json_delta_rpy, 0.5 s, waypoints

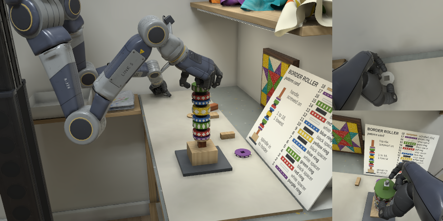R 498 -191 260, 11 45 -88, 97 -24 -1, 39, tips 15 10 116, 15 84 117, 6 43 73, -10 40 62, -22 39 58. L 484 525 6, 45 12 -88, 26 -97 0, 18, tips 18 -23 107, 17 -69 108, 7 -43 69, -10 -40 61, -21 -39 56. Base. Camera 290 -1111 544, 10 93 -35, 99 -13 -5

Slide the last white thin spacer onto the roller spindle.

{"right": {"position": {"x": -0.8, "y": -65.2, "z": -20.2}, "rotation": {"roll": -0.4, "pitch": 2.0, "yaw": -8.8}, "thumb": {"thumb_x": -0.2, "thumb_y": 0.2, "thumb_z": 0.0}, "index": {"index_x": 0.0, "index_y": 0.2, "index_z": 0.0}, "middle": {"middle_x": 0.0, "middle_y": 0.0, "middle_z": 0.3}, "ring": {"ring_x": 0.0, "ring_y": -0.1, "ring_z": 3.9}, "little": {"little_x": 0.2, "little_y": 0.0, "little_z": 1.1}}, "left": {"position": {"x": 0.4, "y": -13.4, "z": 18.5}, "rotation": {"roll": -0.1, "pitch": 0.1, "yaw": -2.0}, "grip": 0.04, "thumb": {"thumb_x": -0.5, "thumb_y": -4.5, "thumb_z": -1.3}, "index": {"index_x": 0.8, "index_y": 6.1, "index_z": -2.2}, "middle": {"middle_x": 0.0, "middle_y": 0.0, "middle_z": -5.3}, "ring": {"ring_x": 0.1, "ring_y": -0.8, "ring_z": -3.9}, "little": {"little_x": 0.1, "little_y": -1.1, "little_z": -3.8}}}
